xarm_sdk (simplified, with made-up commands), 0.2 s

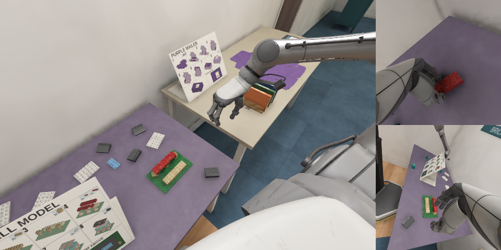R 408 -381 327, -2 0 -100, 24 97 -1, 42, tips 14 21 134, 26 80 136, 7 80 136, -11 43 71. L 497 630 19, 5 -15 -99, 28 -95 16, 27, tips 15 -30 134, 26 -73 135, 7 -73 135, -11 -44 69. Base. Camera 120 -42 778, 55 -36 -75, -54 -84 0
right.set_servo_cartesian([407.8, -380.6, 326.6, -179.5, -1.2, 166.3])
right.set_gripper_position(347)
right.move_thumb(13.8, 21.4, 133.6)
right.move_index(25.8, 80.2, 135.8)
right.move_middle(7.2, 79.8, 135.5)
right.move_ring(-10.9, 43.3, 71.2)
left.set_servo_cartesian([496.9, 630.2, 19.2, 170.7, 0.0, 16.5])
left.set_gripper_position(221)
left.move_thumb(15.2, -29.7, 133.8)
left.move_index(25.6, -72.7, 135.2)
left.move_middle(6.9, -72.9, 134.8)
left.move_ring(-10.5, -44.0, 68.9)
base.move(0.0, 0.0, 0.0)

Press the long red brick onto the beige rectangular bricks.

right.set_servo_cartesian([407.6, -380.6, 326.7, -179.6, -1.2, 166.4])
right.move_thumb(13.5, 21.5, 133.5)
right.move_index(25.8, 80.8, 136.0)
right.move_middle(7.2, 79.9, 135.6)
right.move_ring(-10.8, 43.3, 71.3)
left.set_servo_cartesian([496.7, 629.9, 18.4, 170.6, 0.0, 16.5])
left.set_gripper_position(98)
left.move_thumb(17.8, -55.4, 125.1)
left.move_index(23.6, -59.7, 132.2)
left.move_middle(6.6, -61.6, 130.2)
left.move_ring(-10.5, -44.0, 65.9)
